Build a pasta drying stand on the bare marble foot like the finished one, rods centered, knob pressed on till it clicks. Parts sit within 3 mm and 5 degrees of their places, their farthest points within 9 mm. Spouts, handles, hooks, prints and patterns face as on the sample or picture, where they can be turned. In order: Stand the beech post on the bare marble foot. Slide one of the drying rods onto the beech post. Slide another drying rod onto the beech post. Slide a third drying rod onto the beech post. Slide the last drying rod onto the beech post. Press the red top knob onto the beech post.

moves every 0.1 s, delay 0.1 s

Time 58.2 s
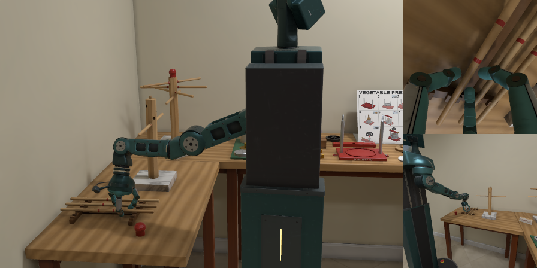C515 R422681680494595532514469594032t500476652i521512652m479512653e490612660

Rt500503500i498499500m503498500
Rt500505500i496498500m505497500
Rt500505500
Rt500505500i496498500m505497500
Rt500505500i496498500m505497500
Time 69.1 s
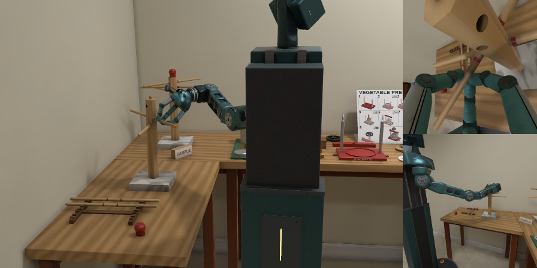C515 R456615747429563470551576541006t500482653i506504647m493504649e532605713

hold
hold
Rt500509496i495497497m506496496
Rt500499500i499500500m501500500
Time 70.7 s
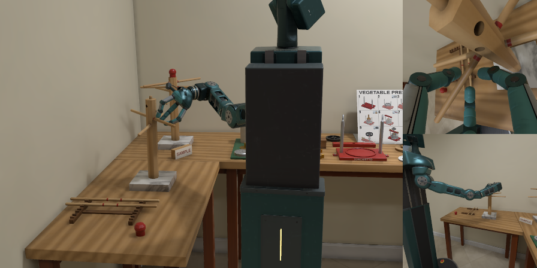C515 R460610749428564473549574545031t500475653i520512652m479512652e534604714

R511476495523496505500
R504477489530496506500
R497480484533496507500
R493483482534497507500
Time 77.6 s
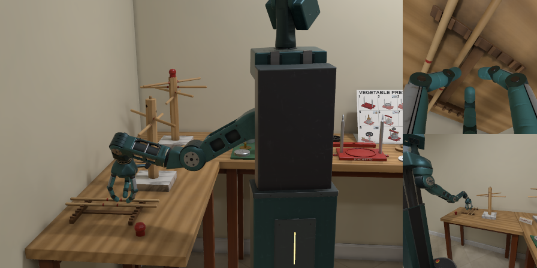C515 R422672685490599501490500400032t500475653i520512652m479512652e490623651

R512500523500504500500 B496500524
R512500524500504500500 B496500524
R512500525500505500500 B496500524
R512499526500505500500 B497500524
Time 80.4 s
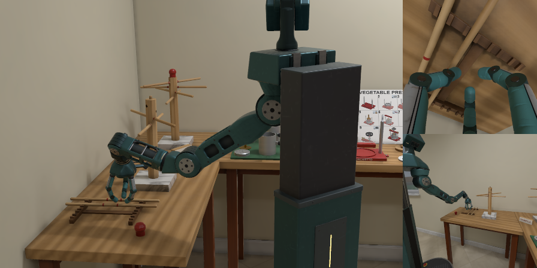C515 R421672684490599501491500400032t500475653i520512652m479512652e487625644

R511499522501504500500 B497500519
R511500522501504500500 B497500518
R511500521500504500500 B497500518
R510500520500504500500 B497500517
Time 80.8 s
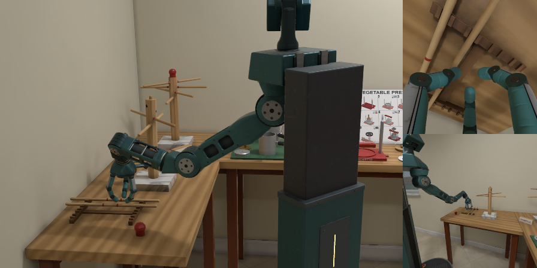C515 R421672684490599501491500400032t500475653i520512652m479512652e487625644

R509499518500504500500 B497500516
R509499518500503500500 B498500515
R509500517500503500500 B498500514
R509500517500503500500 B498500513
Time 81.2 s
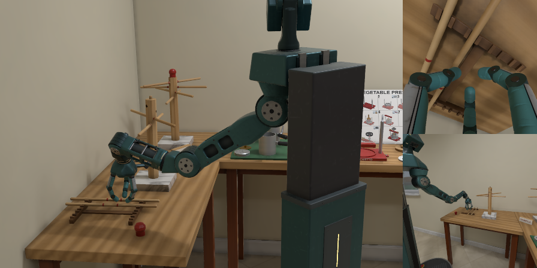C515 R422672685490599501490500400032t500475653i520512652m479512652e487625643

R508500516500503500500 B498500512
R507500514500503500500 B498500512
R506500513 B498500511
R506500512500502500500 B499500509
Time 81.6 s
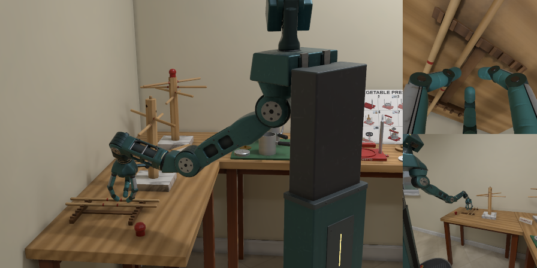C515 R422672685490599501490500401032t500475653i520512652m479512652e487625643

R506500511500502500500 B499500508
R506500511500502500500 B499500507
R505500509501502500500 B499500507
R504500507501502500500 B499500505
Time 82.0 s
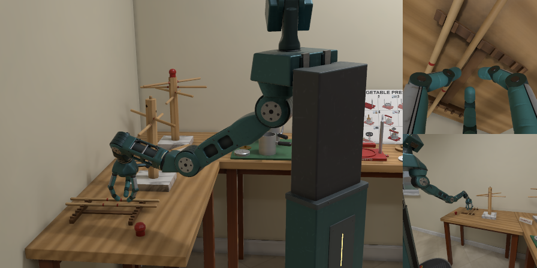C515 R423672687490599501489500401032t500475653i520512652m479512652e487625643

R504500506 B499500504
R503499506500501500500 B499500503
R503500505
R502500504500501500500
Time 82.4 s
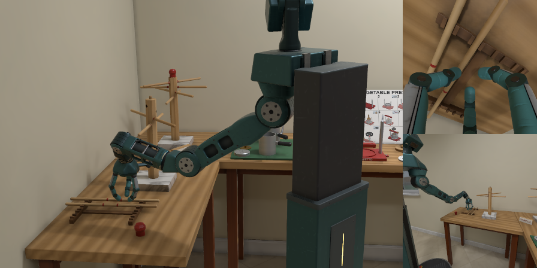C515 R423672687490599502488500401032t500475653i520512652m479512652e487625644

R502500503
hold
R501500501
hold
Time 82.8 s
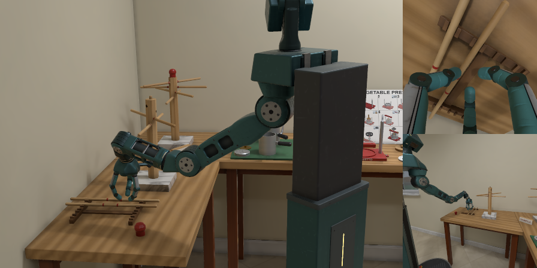C515 R424672688490599502488501401032t500475653i520512652m479512652e487625644

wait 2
R499505502
R497510504500501500500
R497516504
R497519503499501500500
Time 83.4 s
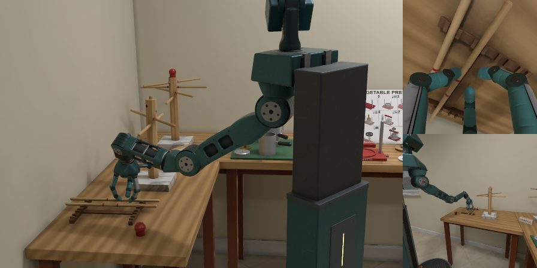C515 R423676690490599502487500401032t500475653i520512652m479512652e487623645

R498518501
R498513500500500500500
R499507500
hold
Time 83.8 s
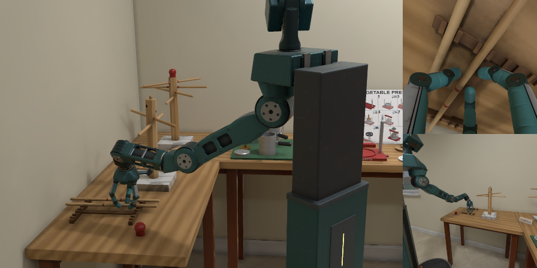C515 R422682690490600501486500401032t500475653i520512652m479512652e486622645

hold
Rt500503500i498499500m502499500
Rt500505500i496497500m504497500
Rt500505500
Rt500505500i495497500m505497500
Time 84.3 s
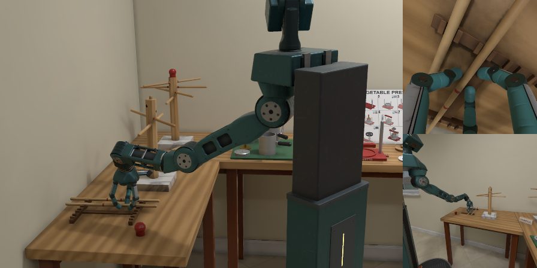C515 R422682690490600501486500401025t500479653i518510653m482511653e486622645

Rt500505500i496498500m505497500
Rt500507497i491495496m509495496
Rt500513493i483490490m516491490
Rt500514492i484491489m516491489
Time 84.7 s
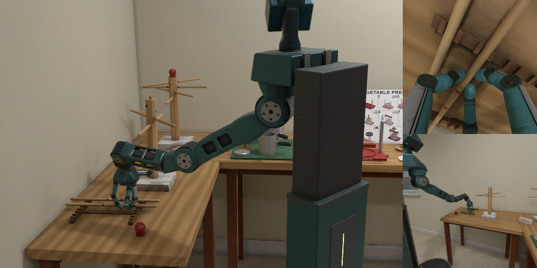C515 R422682690490600501486500401014t500483652i512507651m488507651e486622645

R500499500i489494493m510494494
R500495500t500516492i488493492m510494494
R500489500t500518491i487492491m512493492
R500484500t500519490m513493491
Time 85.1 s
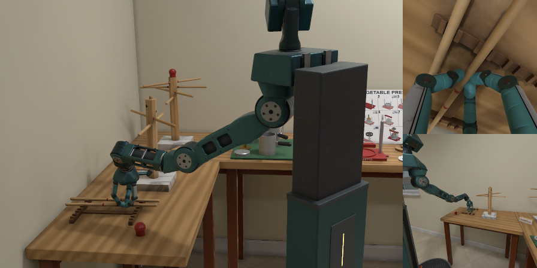C515 R422681690490600501486500401006t500482652i507504648m493504648e486622645

R500480500t500518490
R500480500t500518491m512493492
R500483500
R500487500
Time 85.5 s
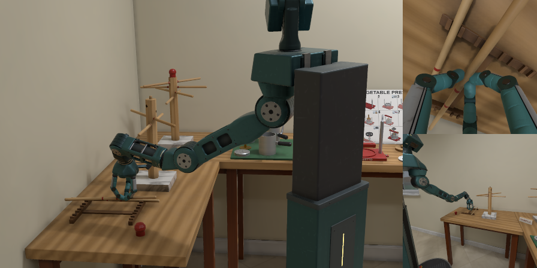C515 R422673690490599501487500401006t500482652i507504648m493504648e486621645

R500491500
R500495500
hold
hold
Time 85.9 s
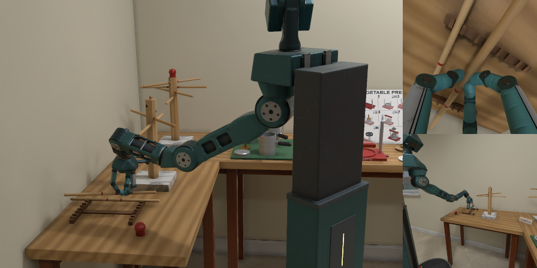C515 R422669690490600501487500401006t500482652i507504648m494504648e485621645

hold
R504497501
R509494503500499501500t500517491i488493492m511494492
R516491505500498502500
R521487506501498504500
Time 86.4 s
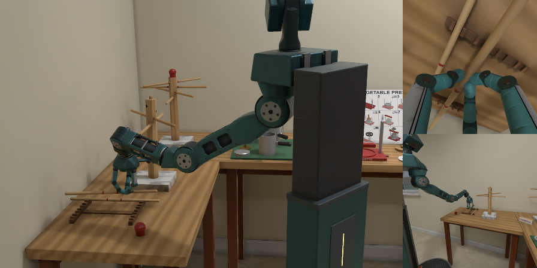C515 R425668691489599501487500401006t500482652i507504648m493504648e488625646

R527483508501497505500
R533479509501496506500
R537477509502495508500
R539476509503494509500
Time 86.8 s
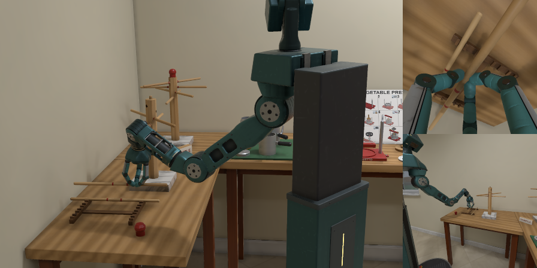C515 R438659695479598502493501400006t500482652i507504648m494504648e499635647

R542473511504494510500
R545471512505494510500
R546471512505494511500
R546471512506493511500
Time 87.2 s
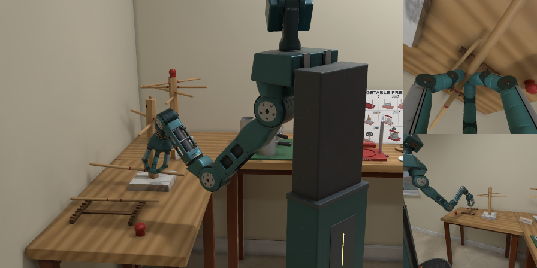C515 R454649700466594506501506400006t500482652i507504648m494504648e512643651

R546471513506494510500
R545472514506494509500
R544472515507495508500
R544472516507496507500
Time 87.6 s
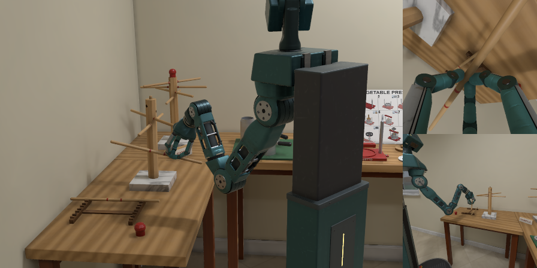C515 R473636706452587510508516402006t500482652i507504648m494504648e524646657

R544472518507497506500
R544472519508498505500
R542473521508501503500
R541475523508504501500
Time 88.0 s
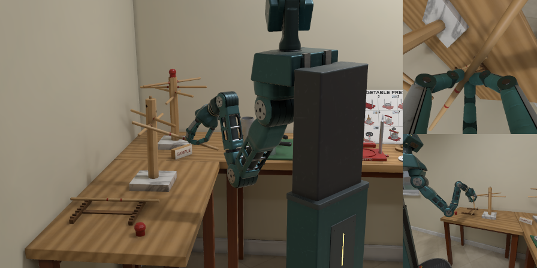C515 R491624715444581518510528404006t500482652i507504648m494504648e535643666

R539478526508508498500
R536481528508512495500
R531484528507515492500
R526487526506515490500
